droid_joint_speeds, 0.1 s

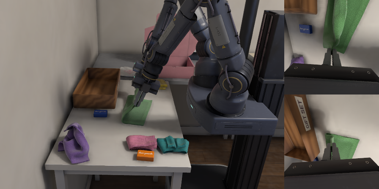R joints -15 33 3 125 -75 22 174, 426 -100 849, 35 8 -93, -94 2 -35, 3. L joints -28 32 -11 124 -62 22 -17, 428 108 863, 35 -1 -94, -94 1 -35, 4. Torso joints 481. Base. Camera 440 1113 1371, -3 -91 -42, -100 2 3

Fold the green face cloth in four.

[-1.20, 0.18, -1.43, 0.14, 0.26, -0.82, 0.01, 0.95, -0.32, 0.05, -0.38, 0.16, -0.52, -0.29, 0.61, 1.00, 0.003, 0.000, 0.000, 0.00]
